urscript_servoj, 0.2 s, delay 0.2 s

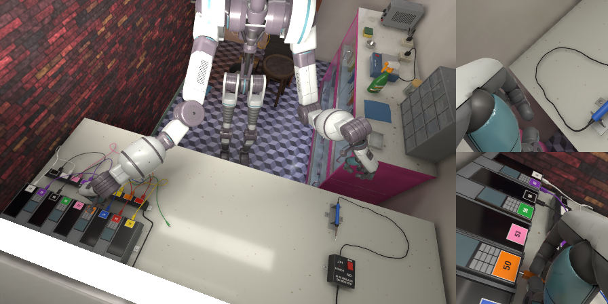R joints 66 4 58 47 -78 -72 78, 772 -675 58, 13 -5 -99, -37 -93 0, 0, tips 23 46 133, 27 70 136, 9 55 79. L joints 30 18 9 111 -15 -111 39, 620 483 201, 0 1 -100, -50 -87 -1, 3, tips 24 -41 133, 27 -75 135, 9 -55 93. Torso joints 568. Base. Camera 1072 -109 1102, -50 2 -86, -4 100 5
servoj([1.1468, 0.0710, 1.0070, 0.8142, -1.3664, -1.2640, 1.3689]) # right
rq_move(255) # right
set_thumb([0.023, 0.046, 0.133]) # right
set_index([0.027, 0.070, 0.136]) # right
set_middle([0.009, 0.055, 0.079]) # right
servoj([0.5248, 0.3208, 0.1566, 1.9394, -0.2572, -1.9287, 0.6748]) # left
rq_move(249) # left
set_thumb([0.024, -0.041, 0.133]) # left
set_index([0.027, -0.075, 0.135]) # left
set_middle([0.009, -0.055, 0.093]) # left
set_torso([0.568])
set_base([0.000, 0.000, 0.0000])

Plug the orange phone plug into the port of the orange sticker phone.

servoj([1.1672, 0.1009, 0.9974, 0.7387, -1.3748, -1.2629, 1.4092]) # right
set_thumb([0.028, 0.068, 0.120]) # right
set_index([0.032, 0.048, 0.122]) # right
set_middle([0.009, 0.056, 0.079]) # right
servoj([0.5262, 0.3203, 0.1547, 1.9346, -0.2583, -1.9270, 0.6756]) # left
set_thumb([0.024, -0.042, 0.134]) # left
set_index([0.027, -0.075, 0.136]) # left
set_middle([0.009, -0.055, 0.094]) # left
set_base([0.000, 0.000, 0.0003])
